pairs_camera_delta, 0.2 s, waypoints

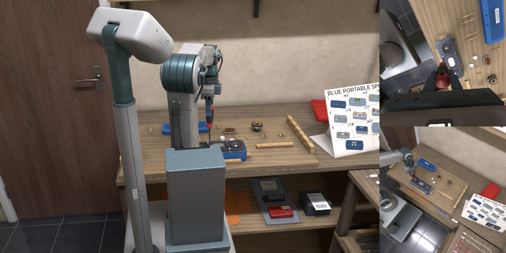R 77 -60 1232, 4 87 48, 21 -48 85, 31. Base. Camera 820, -2 -87 -49

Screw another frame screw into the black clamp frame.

position x=+0 y=+0 z=+0 rotation rx=-1.6 ry=-47.6 rz=-26.5 grip=-31 | base forward=+0 left=+0 turn_left=+0.0
